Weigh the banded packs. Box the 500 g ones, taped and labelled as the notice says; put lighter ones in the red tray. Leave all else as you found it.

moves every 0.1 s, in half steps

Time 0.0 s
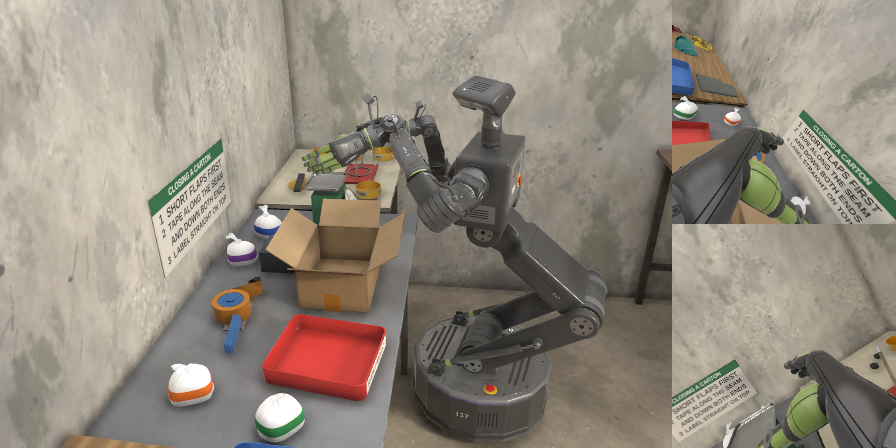C528 R521669748424525439435474571096t515488623i521606624m504606625r487607622l472604602e599732787 L478644630422539549552497585096t515512623i521394624m504394625r487393622l472396602e555663568

R502498501 L502498501
R502496501 L502496501
R501488503e500490500 L501488503e500490500
R501478503e501478498 L501476503e500478500
R501466503e503468499 L501466503e498468499
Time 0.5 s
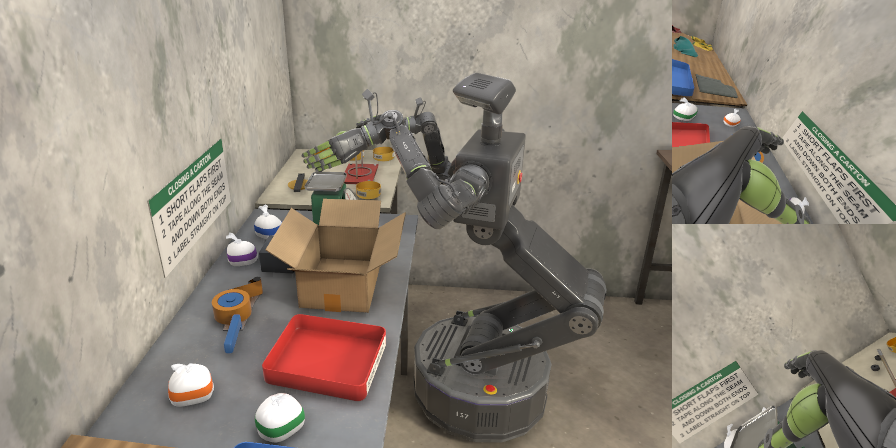C528 R521666749424525439435474571096t515488623i521606624m504606625r487607622l472604602e599730787 L478641630422539549552497585096t515512623i521394624m504394625r487393622l472396602e555661568

R502460501e500460500 L501458503e500462500
R502450501e495454501 L502450501e502452501
R502446501e492448502 L503444502e504446500
R501448503e495450501 L503446502e503448502
R502456504e500456500 L501452503e500456500
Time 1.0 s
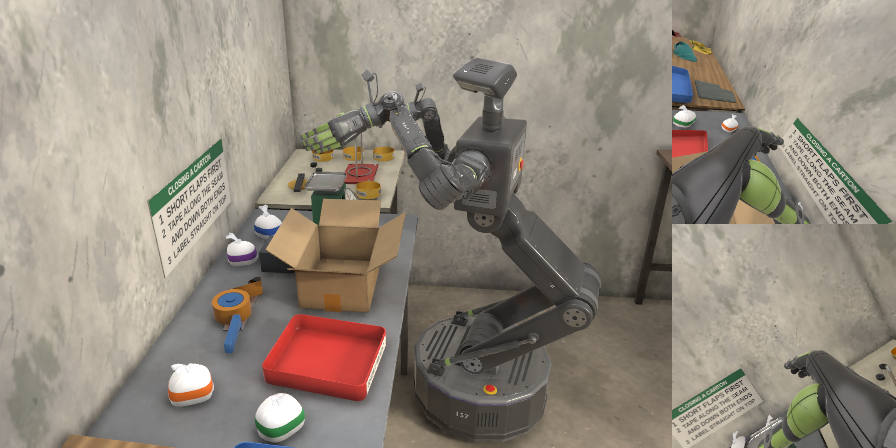C528 R521653749424525439434474571096t515488623i521606624m504606625r487607622l472604602e597717788 L478628630422539549552497585096t515512623i521394624m504394625r487393622l472396602e556647569

R503458502e500458500 L501456503e498460499
R502460501e501460498 L502458501e498464499
R502458501e500460500 L502458501e500462500
R502458501e500460500 L502458501e500462500
R502458501e500460500 L503456502e500458500
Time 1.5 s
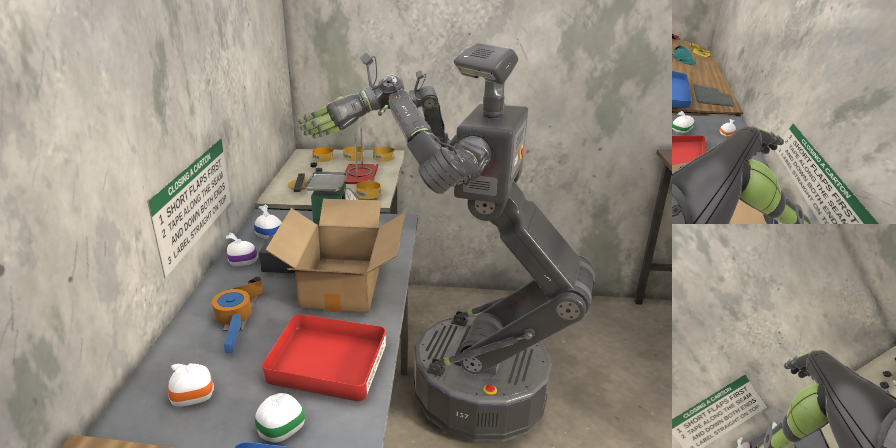C528 R521642748424525439434474571096t515488623i521606624m504606625r487607622l472604602e598706788 L477617630422539549552497585096t515512623i521394624m504394625r487393622l472396602e556636569

R503456502e500458500 L503454502e500458500
R503458502e501460498 L503458502e498460499
R503456502e500458500 L503456502e500458500
R502456501e500458500 L502454501e500458500
R502458501e500458500 L502456501e498460499
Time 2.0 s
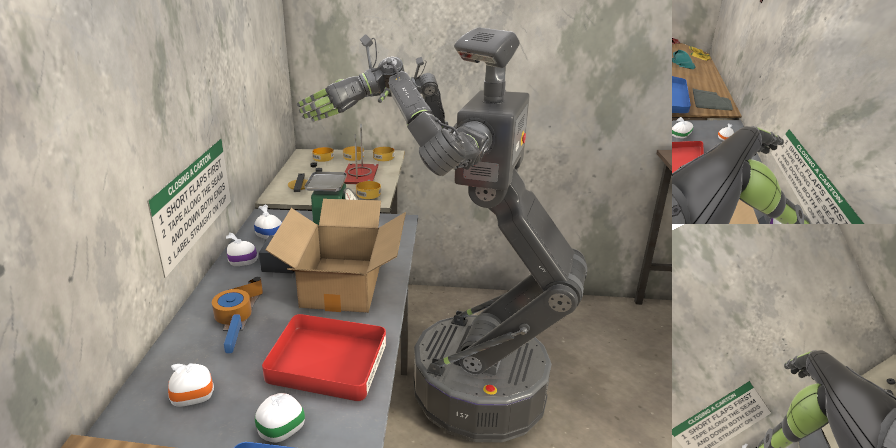C528 R521630748424525439434474571096t515488623i521606624m504606625r487607622l472604602e597694788 L477605630422539549552497585096t515512623i521394624m504394625r487393622l472396602e556625569

R502458501e501460498 L503458502e498462499
R503456502e501458498 L503456502e498460499
R503454502e500456500 L503452502e500456500
R503458502e500458500 L503456502e500458500
R503464502e505464499 L503462502e498466499
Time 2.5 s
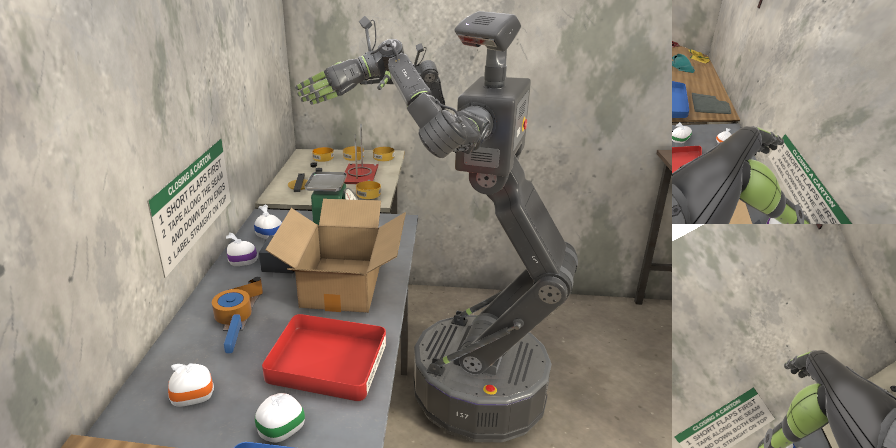C528 R521619749425525439434474571096t515488623i521606624m504606625r487607622l472604602e598683788 L477594630422539549552497585096t515512623i521394624m504394625r487393622l472396602e556613569

R503474502e511472497 L504472500e494478499
R503484499e506484497 L504484500e494490499
R503494499
hold
hold
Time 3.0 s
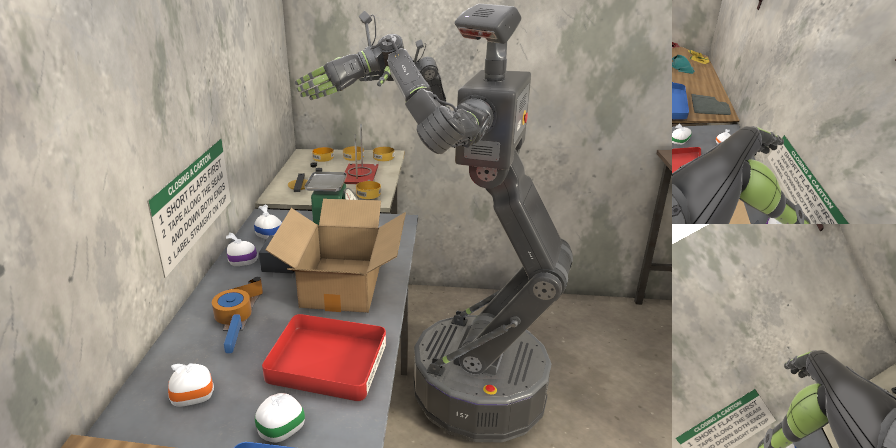C528 R521617748424525439434474571096t515488623i521606624m504606625r487607622l472604602e599679787 L477592630422539549552497585096t515512623i521394624m504394625r487393622l472396602e555611568

hold
hold
E498505
E493519
E487533
E487535
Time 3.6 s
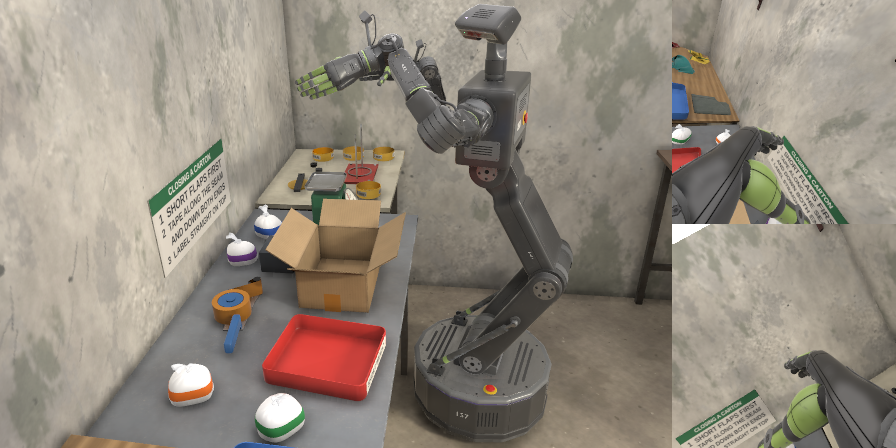C528 R521617749424525439435474571096t515488623i521606624m504606625r487607622l472604602e599679787 L477591630422539549552497585096t515512623i521394624m504394625r487393622l472396602e555610568

hold
hold
hold
hold
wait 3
L502498501
